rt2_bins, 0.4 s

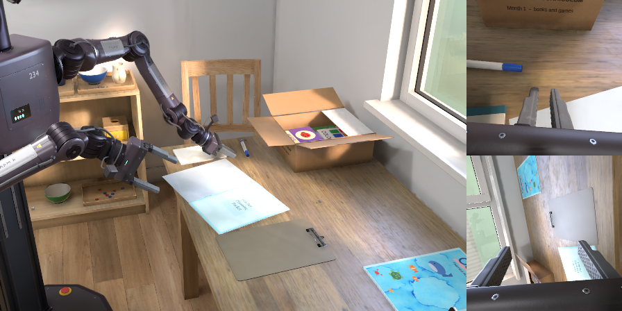R 577 26 327, 69 51 -52, -41 -31 -86, 90. L 422 679 45, 62 52 -59, 64 -77 0, 15. Camera 1339 -985 1056, -42 77 -47, 88 48 0

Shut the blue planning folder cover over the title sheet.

0 128 128 130 128 128 128 47 128 128 128 128 128 128 219
